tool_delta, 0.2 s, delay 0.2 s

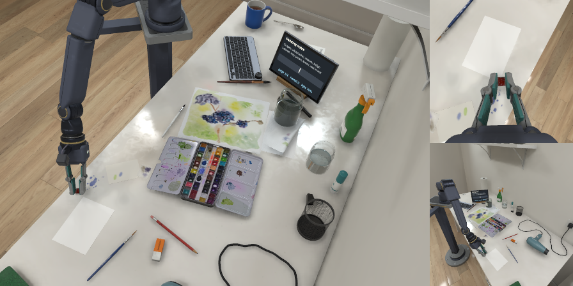R -316 996 606, 4 83 -56, -100 2 -4, 14. Camera 1794, 6 78 62, 100 -7 0

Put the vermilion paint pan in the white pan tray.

R489423460488486540486
